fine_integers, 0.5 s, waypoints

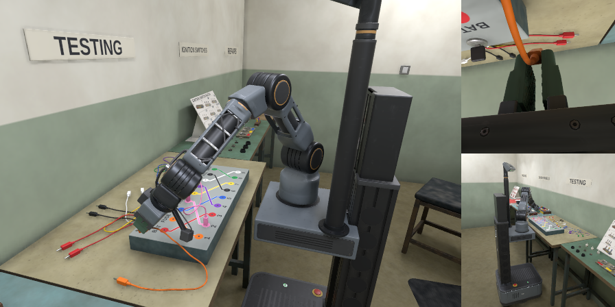R 422 429 113, 62 -4 -78, 5 100 -1, 11. Base. Camera 35 958 532, 27 -90 -34, -96 -29 2
42192,42879,11332,536,24664,-323,1092,0,0,0

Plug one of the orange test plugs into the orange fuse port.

42466,38934,14359,261,28268,-314,0,-1,0,3
